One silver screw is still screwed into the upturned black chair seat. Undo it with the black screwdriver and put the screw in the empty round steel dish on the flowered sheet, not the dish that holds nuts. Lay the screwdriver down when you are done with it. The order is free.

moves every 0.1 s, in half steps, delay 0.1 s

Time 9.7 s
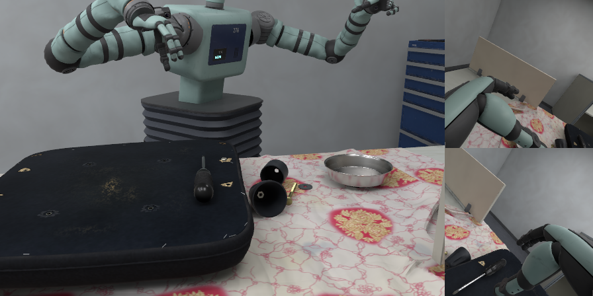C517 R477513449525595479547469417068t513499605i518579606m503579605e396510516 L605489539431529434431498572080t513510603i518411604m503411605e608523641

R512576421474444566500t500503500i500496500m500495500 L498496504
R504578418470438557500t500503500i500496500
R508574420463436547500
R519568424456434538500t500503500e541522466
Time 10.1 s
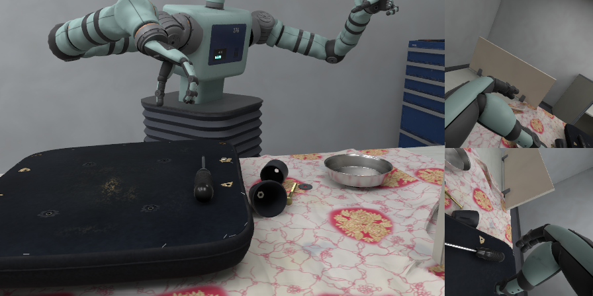C517 R479530431493592463587488452060t513502605i518575605m504574605e404502504 L605489539431530434431498572080t513510603i518411604m503411605e608523642

R531556433455438528500i500498500m500498500
R540542444456448520500t500512500i500491500m500495500
R538524461465462511500t500499500i500499500m500499500
R532512479475474506500t500508500i500495500m500498500
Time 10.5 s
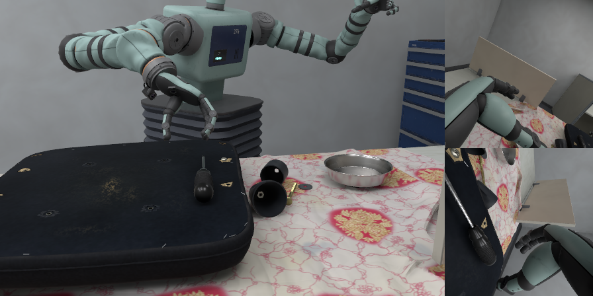C517 R486541415497574433600499494050t513508605i518570605m504571605e413508498 L605489538431530434431498572080t513510603i518411604m503411605e609523641

R519504492486486503500t500496499i500505500m500503500
hold
hold
hold
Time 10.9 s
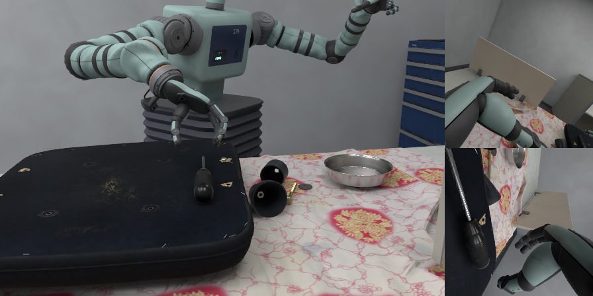C517 R490543413502568427600500503054t513507604i518573606m504573605e416513496 L605489539431530434431498572080t513510603i518411604m503411605e608523641

Rt500499500
hold
hold
R499492506
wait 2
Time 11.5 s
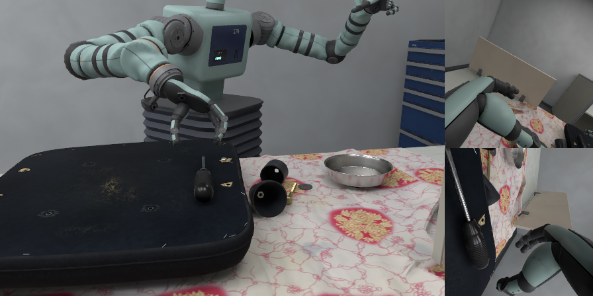C517 R490542413502568427600500503056t513505604i518574605m504574605e416513496 L605489539431529434431498572080t513510603i518411604m503411605e608523641

hold
R500512504
R501530506498498500500
R503550508
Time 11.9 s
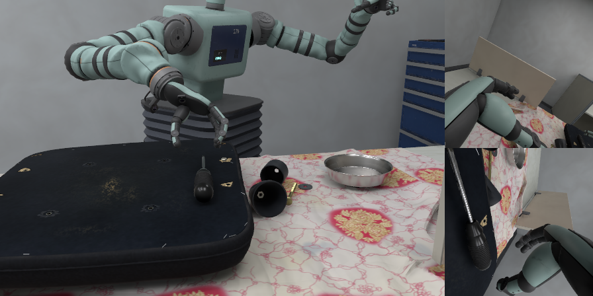C517 R490545413502568427600500504056t513505604i518574605m504574605e416513496 L605489539431529434431498572080t513510603i518411604m503411605e608523641

R503562508t500501500i500499500m500499500
R501556506
R500544504t500502500i500498500m500498500
R500530504t500505500i500498500
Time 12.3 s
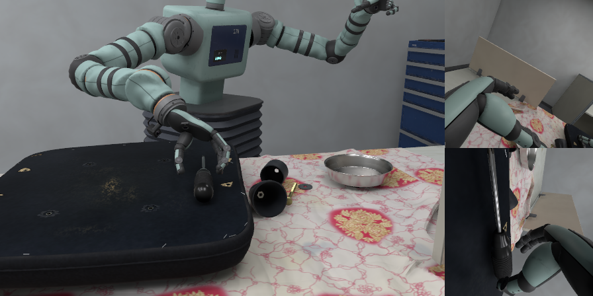C517 R490557414503568427600500504055t513506604i518573605m504573605e417521498 L605489539431530434431498572080t513510603i518411604m503411605e608523641

R500520504t500501500i500499500
R500510502
R500506502
hold
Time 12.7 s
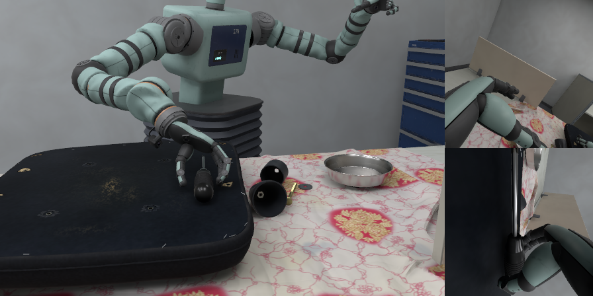C517 R490562414503568427600500504052t513507604i518572605m504572605e418524498 L605489539431529434431498572080t513510603i518411604m503411605e608523641

hold
hold
R500500504
R500504502
hold
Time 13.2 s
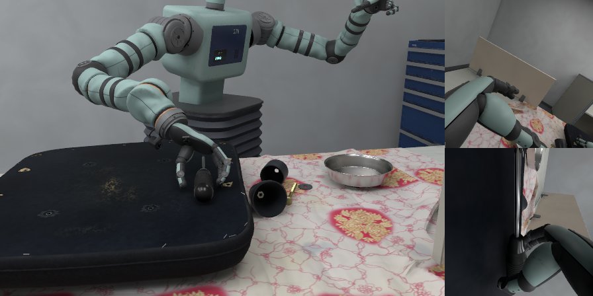C517 R490563414503568427600500504052t513507604i518572605m504572605e418525498 L605489539431529434431498572080t513510603i518411604m503411605e608523641

hold
hold
R500496500t500503500i501499500m500499500
R502492498t501509500i500495500m500497500
R502488496t501518498i500489499m500494499
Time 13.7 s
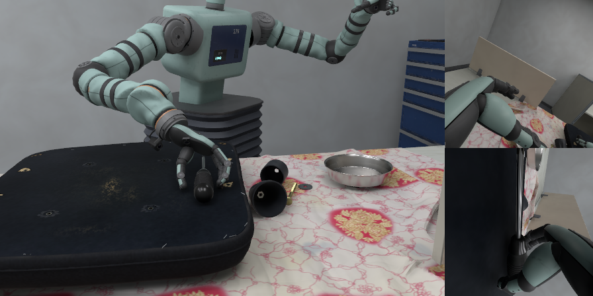C517 R491563414503568427600500504052t513507604i517571605m504572605e418525498 L605489539431529434431498572080t513510603i518411604m503411605e608523641

R502488496t502527495i500483498m500490499
R502490498t499497500i500501500m500498500
Rt499489501
Rt499485501i500506500m500503500
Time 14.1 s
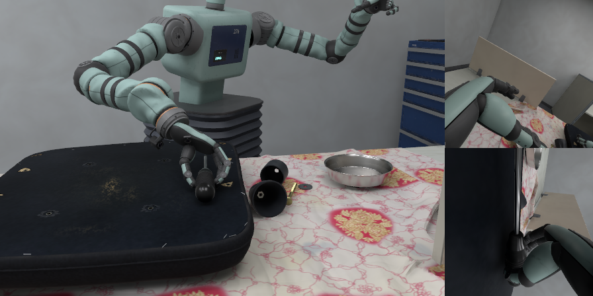C517 R491562413503568427600500504029t513522603i518563605m504565605e419525497 L605489539431530434431498572080t513510603i518411604m503411605e608523641

Rt500499501i500497500m500497500
Rt500505500m500495500
Rt500506500
Rt500506500i500495500m500495500
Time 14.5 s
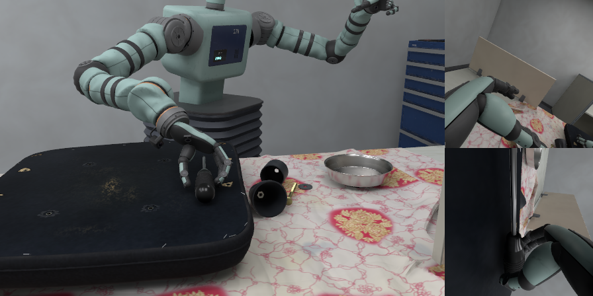C517 R491562413503568427600500504038t513514605i518565605m504564605e419525497 L605489539431529434431498572080t513510603i518411604m503411605e608523641

Rt500504500i500495500m500495500
Rt500504500i500495500m500495500
Rt500501500i500499500m499500500
Rt501511498i500494499m500498499
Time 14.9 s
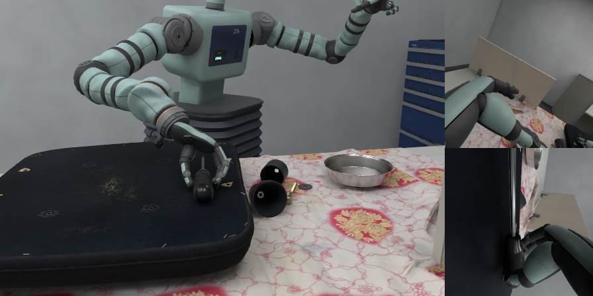C517 R491562413503568427600500504030t513517605i518560606m504560605e419525497 L605489539431529434431498572080t513510603i518411604m503411605e608523641

Rt502521494i500488497m500495498
Rt503528491i499483495m501491497
Rt502522493i499486496m500492498
Rt501518495
